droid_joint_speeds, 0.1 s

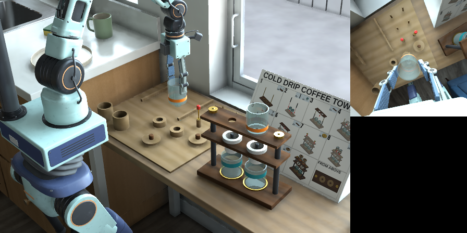R joints -7 23 -14 116 8 42 0, 456 -34 962, 0 0 -100, -20 -98 0, 65. Torso joints 384. Base. Camera -690 -1292 1881, 57 63 -53, 73 -69 -4

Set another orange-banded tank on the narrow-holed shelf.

[0.38, -0.19, -0.13, -0.14, 0.03, 0.34, -0.31, 0.61, 0.000, 0.000, 0.000, 0.00]
